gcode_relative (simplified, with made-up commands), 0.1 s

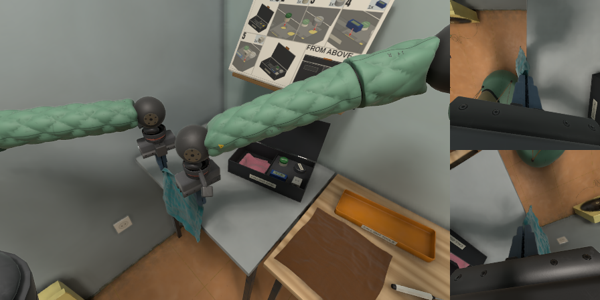R 477 237 172, 0 0 -100, -82 58 0, 2. L 564 424 171, 0 0 -100, 79 -62 0, 3. Base. Head 20 39. Camera 141 39 677, 73 27 -63, 35 -94 0

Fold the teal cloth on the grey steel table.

T1 G91 G1 X19.6 Y-9.3 Z-5.4 A0.0 B0.1 C0.0 S0.1
T2 G91 G1 X19.2 Y-9.3 Z-5.3 A0.0 B0.0 C0.0 S5.0
M100 (base) 0.0 0.1 0.1
